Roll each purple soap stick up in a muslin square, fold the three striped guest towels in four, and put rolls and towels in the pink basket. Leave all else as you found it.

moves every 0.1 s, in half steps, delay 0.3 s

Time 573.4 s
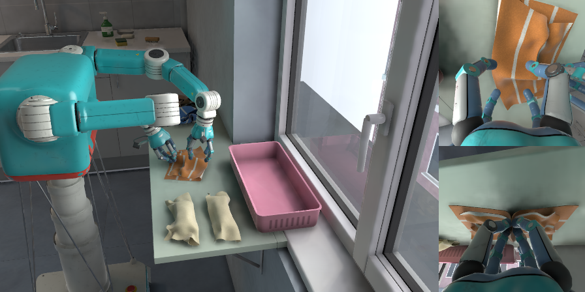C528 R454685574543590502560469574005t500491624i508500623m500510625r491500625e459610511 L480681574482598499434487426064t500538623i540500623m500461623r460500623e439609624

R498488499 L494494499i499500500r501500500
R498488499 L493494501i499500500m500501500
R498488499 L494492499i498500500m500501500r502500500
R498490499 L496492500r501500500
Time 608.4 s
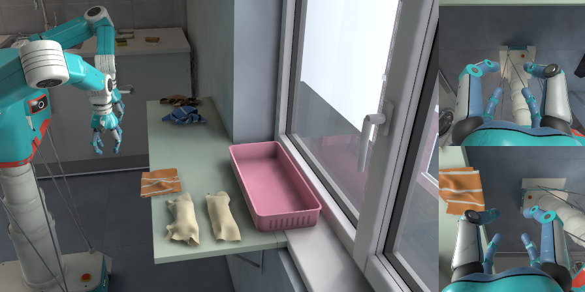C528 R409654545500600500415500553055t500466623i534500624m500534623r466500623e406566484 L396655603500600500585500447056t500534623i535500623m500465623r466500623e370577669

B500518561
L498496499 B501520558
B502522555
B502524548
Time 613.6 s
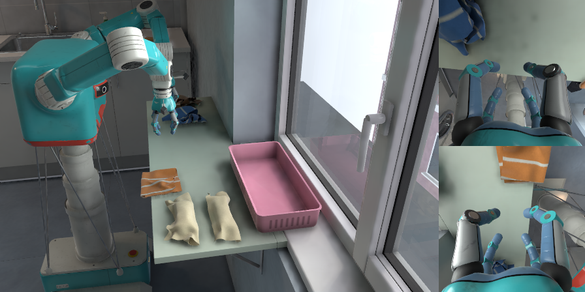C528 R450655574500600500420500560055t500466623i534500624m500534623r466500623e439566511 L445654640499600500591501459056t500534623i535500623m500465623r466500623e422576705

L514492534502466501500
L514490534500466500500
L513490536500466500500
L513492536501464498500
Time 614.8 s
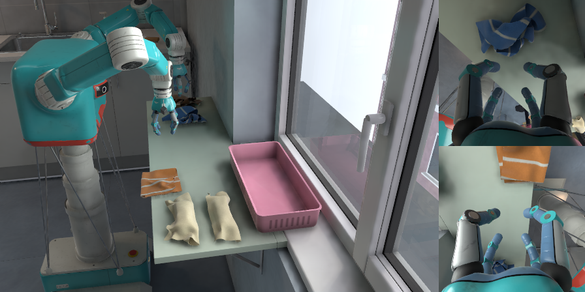C528 R450655574500600500420500560055t500466623i534500624m500534623r466500623e439566511 L455650664499600500593501536056t500534623i535500623m500465623r466500623e413573718

L513492536500466500500
L514492534500466500500
L514492534502466501500
L513492533502468501500
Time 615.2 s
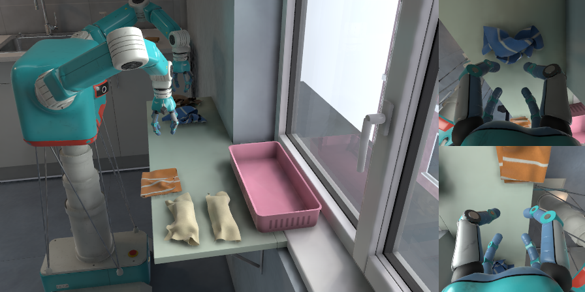C528 R450655574500600500420500560055t500466623i534500624m500534623r466500623e439566511 L459649672500600500580500560056t500534623i535500623m500465623r466500623e410573721

L509492527500474500500
L504494518501482498500
L502496510501490498500
hold
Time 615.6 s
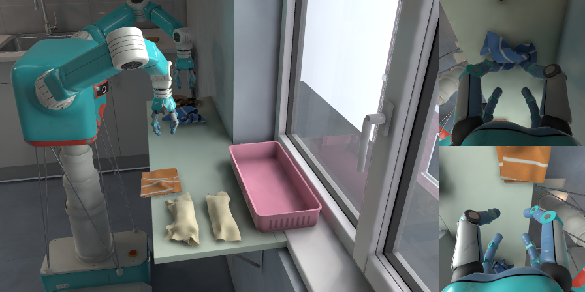C528 R450655574500600500420500560055t500466623i534500624m500534623r466500623e439566511 L462648678500600500565500576056t500534623i535500623m500465623r466500623e409573722

hold
hold
L508506493t500498500i498500500m500503500r503500500
L519516485t500491498i487500497m500514497r513500497
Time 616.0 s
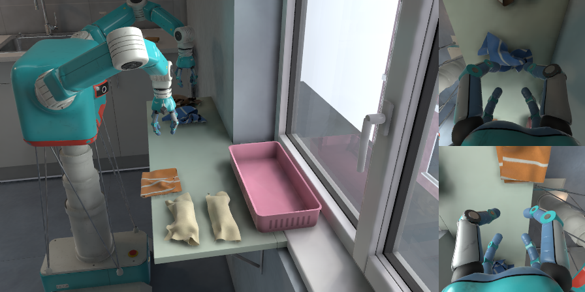C528 R450655574500600500420500560055t500466623i534500624m500534623r466500623e439566511 L463647681500600500558500582056t500534623i535500623m500465623r466500623e408572723

L529528478t500498500i497500500m500504500r503500500
L533534474t500489497i485500496m500515496r515500496
L537536471t500503501i504500501m500495501r495500501
L538536472i504500501r495500501
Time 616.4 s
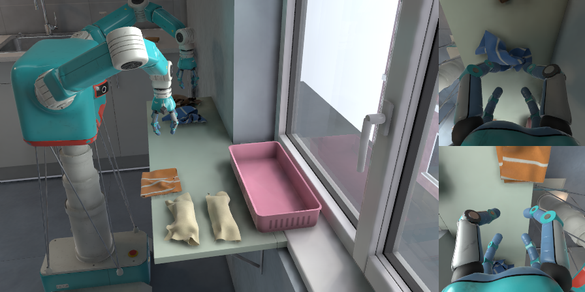C528 R450655574500600500420500560055t500466623i534500624m500534623r466500623e439566511 L465649679500600500558500582050t500532623i532500622m500468623r469500622e410574722

L538536472
L536534473
L527528478i502500501
L518518487
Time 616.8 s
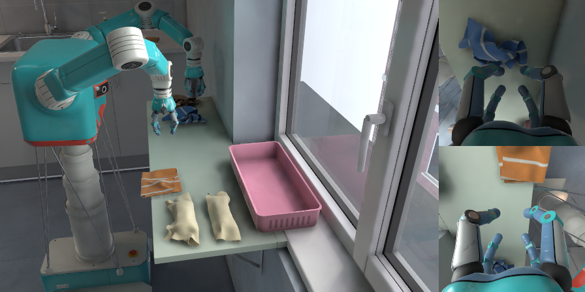C528 R450655574500600500420500560055t500466623i534500624m500534623r466500623e439566511 L474659673500600500558500582046t500530623i529500622m500471622r471500622e420582712

L508506493
hold
L498496499
hold
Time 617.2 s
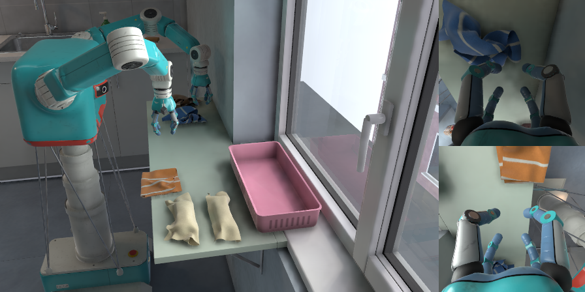C528 R451655574500600500420500560055t500466623i534500624m500534623r466500623e439566511 L480665669500600500558500582050t500532623i532500623m500468623r468500623e424586707

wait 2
L499506502t500495500i495500500m500507500r507500500
L501516503m500509500r509500500
L503524504i495500500m500504500r504500500
L504530506t500495500i495500500m500504500r504500500
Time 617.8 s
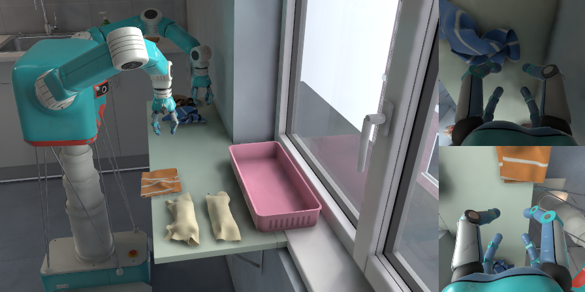C528 R450655574500600500420500560055t500466623i534500624m500534623r466500623e439566511 L480665669500600500558500582050t500532623i532500623m500468623r468500623e424586707

L505534507t500496500i495500500m500503500r503500500
L505532507t500499500i498500499m500501500r501500500
L504532506t500494498i490500496m500510497r510500497
L504534506t500498500i498500500m500501500r501500500
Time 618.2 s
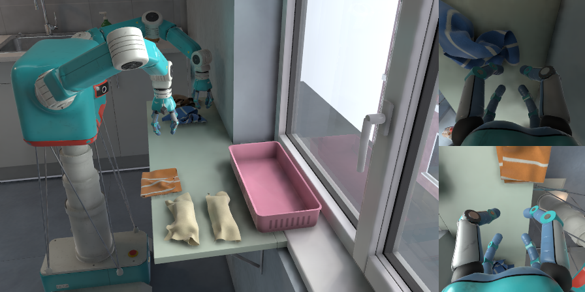C528 R450655574500600500420500560055t500466623i534500624m500534623r466500623e439566511 L481671670500600500558500582037t500525623i526500623m500475623r475500623e426591707

L500534504t500493498i490500497m500509497r509500497
L498532504t500501501i502500502m500497502r497500502
L496532504e504516496
L494532504i505500502e502512496
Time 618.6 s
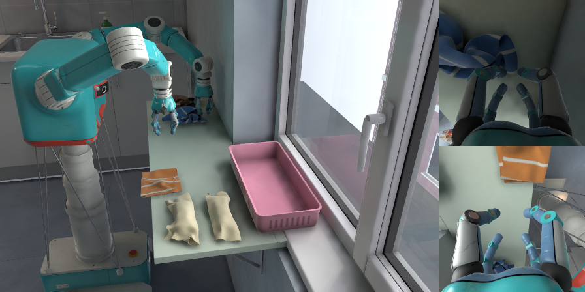C528 R450655574500600500420500560055t500466623i534500624m500534623r466500623e439566511 L482680671500600500558500582028t500521622i520500622m500480622r480500622e427596706

L495524502
L497514501m500499500
L496508503
L497502501
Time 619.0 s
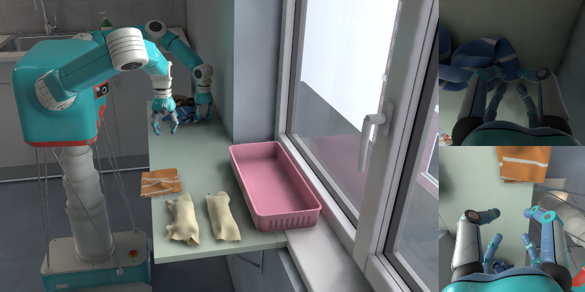C528 R451655574500600500420500560055t500466623i534500624m500534623r466500623e439567511 L482687672500600500558500582030t500522623i521500623m500478623r478500623e427599705

Li502500501
hold
Lt500496500i498500501m500505500r505500500
Li497500501r506500500
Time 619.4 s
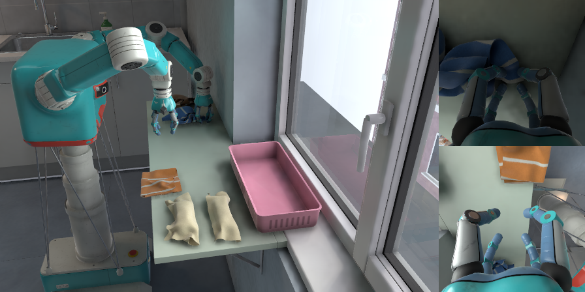C528 R450655574500600500420500560055t500466623i534500624m500534623r466500623e439567511 L482688672500600500558500582031t500522623i521500622m500478623r478500623e427600705

Lt500496500m500505500
Lt500495501i496500501m500506500r506500500
Lt500495500i496500501m500506500r506500500
Lt500494500i496500501m500506500r506500500
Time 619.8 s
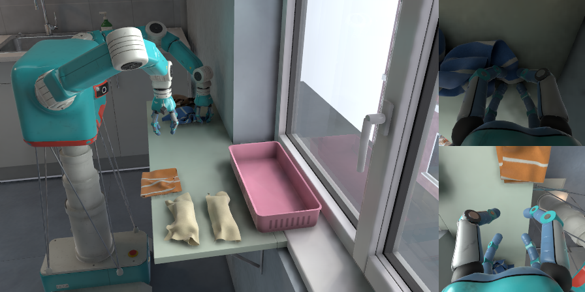C528 R450655574500600500420500560055t500466623i534500624m500534623r466500623e439567511 L482688672500600500558500582025t500519623i519500623m500481623r481500624e427600705

Lt500493499i495500500m500506499r507500499
Li495500500m500506499r507500499
Lt500494500i495500500m500506500r507500500
Lt500494500i499500500m500506500
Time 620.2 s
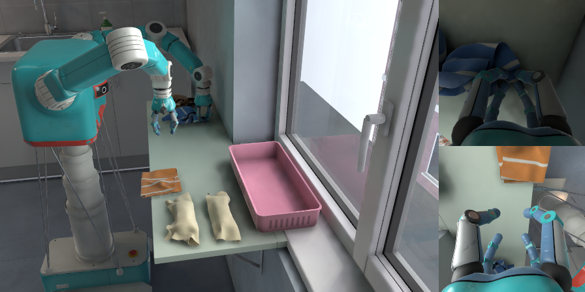C528 R450655574500600500420500560055t500466623i534500624m500534623r466500623e439567511 L482688672500600500558500582014t500514624i515500623m500487624r487500624e427600705

Lt500494499m500507499r508500499
Lt500498498m500509499r508500500
Lt500498498i500500499m500510500r504500497
Lt500488494i487500494m500515491r517500490
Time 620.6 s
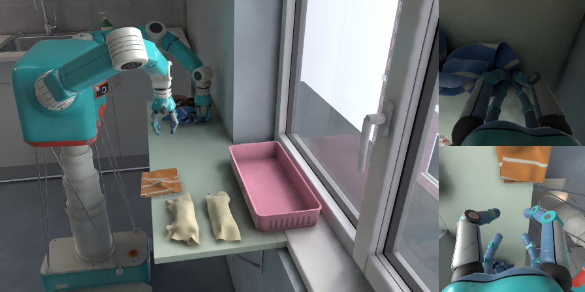C528 R450655574500600500420500560055t500466623i534500624m500534623r466500623e439567511 L482688672500600500558500582008t500511625i513500624m500489625r490500625e427600705

Lt500480489i475500485m500525480r527500479
Lt500475483i467500476m500531469r533500472
Lt500479485i470500478m500530472r531500473
Lm500530473
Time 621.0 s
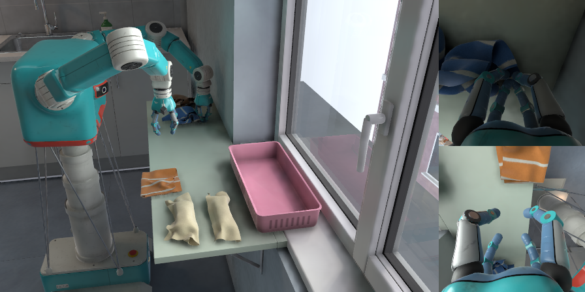C528 R450655574500600500420500560055t500466623i534500624m500534623r466500623e439567511 L482688672500600500558500582000t500507623i512500623m500495625r495500624e427600705

hold
Lr532500473
hold
hold
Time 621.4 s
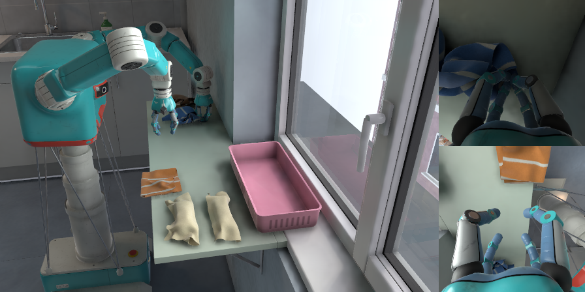C528 R450655574500600500420500560055t500466623i534500624m500534623r466500623e439567511 L482688672500600500558500582000t500504622i510500622m500495624r495500624e427600705

hold
hold
hold
hold
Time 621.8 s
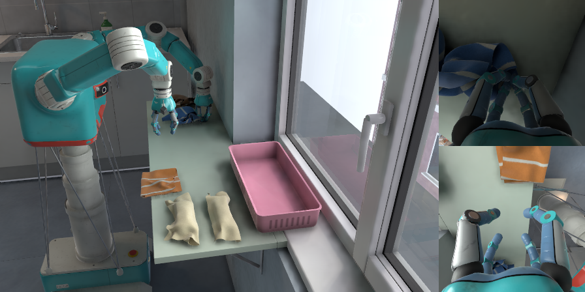C528 R450655574500600500420500560055t500466623i534500624m500534623r466500623e439567511 L482688672500600500558500582000t500504622i510500622m500495624r495500624e427600705

hold
hold
L497498501
L497492501
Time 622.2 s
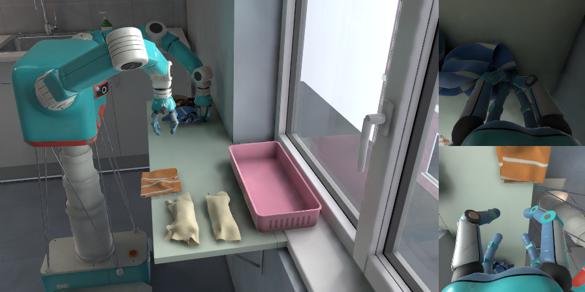C528 R450655574500600500420500560055t500466623i534500624m500534623r466500623e439567511 L482688672500600500558500582000t500504622i510500622m500495624r495500624e427600705

L496482500
L496476498
L496474498
L496474498
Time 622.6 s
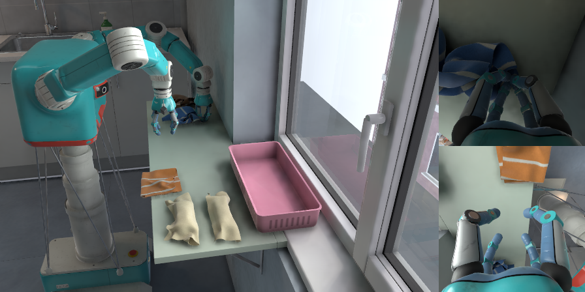C528 R451655574500600500420500560055t500466623i534500624m500534623r466500623e439567511 L482688672500600500558500582000t500503621i510500622m500495624r494500624e427599706

L498478499
L498486499
L498492499
hold
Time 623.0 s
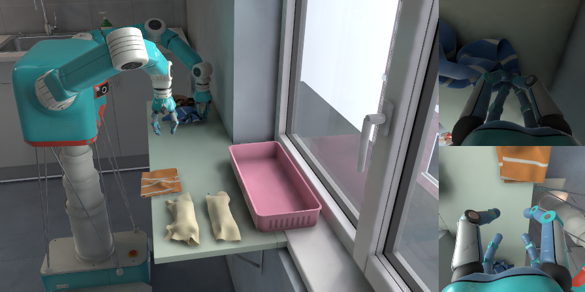C528 R451655574500600500420500560055t500466623i534500624m500534623r466500623e439567511 L481683672500600500558500582000t500503621i510500622m500495624r494500624e426596706

L498496499
hold
L498494499
R497496501502500501500 L496484500
